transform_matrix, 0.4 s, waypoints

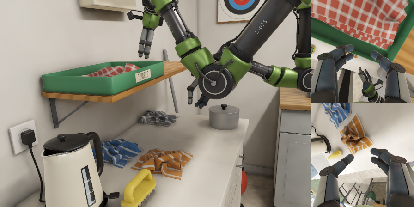R 436 21 214, 27 34 -90, -37 -83 -42, 39, tips 0 -28 146, 12 27 147, -12 27 147. L 587 136 424, 29 -2 -96, 36 -92 13, 40, tips 0 29 145, 12 -28 146, -12 -28 146. Base. Camera 136 955 482, 44 -86 -26, -89 -44 -5
right matrix: 0.887 -0.374 0.271 0.436 -0.451 -0.826 0.339 0.021 0.098 -0.423 -0.901 0.214; gripper: 0.039; thumb: 0.000 -0.028 0.146; index: 0.012 0.027 0.147; middle: -0.012 0.027 0.147
left matrix: 0.885 0.359 0.295 0.587 0.383 -0.924 -0.024 0.136 0.264 0.134 -0.955 0.424; gripper: 0.040; thumb: 0.000 0.029 0.145; index: 0.012 -0.028 0.146; middle: -0.012 -0.028 0.146
base: 0.000 0.000 0.000

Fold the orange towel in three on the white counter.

right matrix: 0.800 -0.382 0.463 0.433 -0.600 -0.539 0.591 0.102 0.024 -0.751 -0.660 0.169; gripper: 0.040; thumb: 0.000 -0.029 0.146; index: 0.012 0.028 0.146; middle: -0.012 0.028 0.146
left matrix: 0.737 0.556 0.385 0.512 0.605 -0.796 -0.010 0.218 0.301 0.240 -0.923 0.420; thumb: 0.000 0.030 0.145
